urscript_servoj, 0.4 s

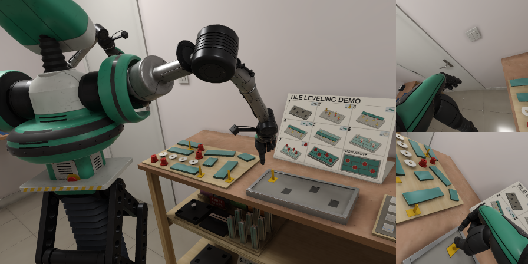R joints 58 125 -104 110 -14 16 92, 226 -565 958, 9 -1 -100, 99 7 9, 6, tips 15 32 124, 16 62 125, 7 44 74, -10 40 66, -22 39 60. L joints 86 19 -50 87 48 -106 47, 548 60 1295, 0 0 -100, -100 0 0, 96, tips 15 12 123, 21 -106 124, 4 -106 125, -13 -107 122, -28 -104 102. Torso joints 375. Base. Camera -705 -555 1412, 92 21 -33, 18 -97 -13
servoj([1.0115, 2.1741, -1.8071, 1.9155, -0.2376, 0.2773, 1.6102]) # right
rq_move(239) # right
set_thumb([0.015, 0.032, 0.124]) # right
set_index([0.016, 0.062, 0.125]) # right
set_middle([0.007, 0.044, 0.074]) # right
set_ring([-0.010, 0.040, 0.066]) # right
set_little([-0.022, 0.039, 0.060]) # right
servoj([1.4986, 0.3357, -0.8682, 1.5233, 0.8293, -1.8521, 0.8232]) # left
rq_move(0) # left
set_thumb([0.015, 0.012, 0.123]) # left
set_index([0.021, -0.106, 0.124]) # left
set_middle([0.004, -0.106, 0.125]) # left
set_ring([-0.013, -0.107, 0.122]) # left
set_little([-0.028, -0.104, 0.102]) # left
set_torso([0.375])
set_base([0.000, 0.000, 0.0000])

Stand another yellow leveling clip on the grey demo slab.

servoj([1.0525, 2.0911, -1.7696, 1.7872, -0.3774, 0.6495, 1.4250]) # right
rq_move(238) # right
set_index([0.015, 0.061, 0.125]) # right
set_middle([0.006, 0.044, 0.074]) # right
set_ring([-0.010, 0.040, 0.065]) # right
set_little([-0.021, 0.039, 0.060]) # right
servoj([1.5010, 0.3353, -0.8674, 1.5221, 0.8299, -1.8533, 0.8223]) # left
set_torso([0.374])
set_base([0.000, 0.000, 0.0003])
